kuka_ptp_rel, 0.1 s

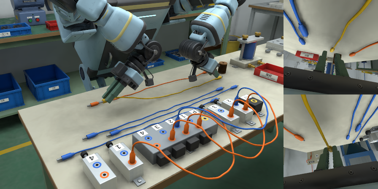R joints 150 25 -135 119 93 -100 -7, 428 -297 873, -1 -76 -65, 100 -1 0, 12. L joints 140 12 -128 107 99 -103 -2, 435 209 843, -3 76 -65, -100 -3 1, 22. Torso joints 340. Base. Camera 1092 -629 1274, -72 51 -47, 57 82 1

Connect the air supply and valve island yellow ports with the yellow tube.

R: GRIP(0.5)
L: PTP_REL {A1 0.05, A2 1.36, A3 -0.62, A4 1.30, A5 -0.95, A6 0.50, A7 -0.08}
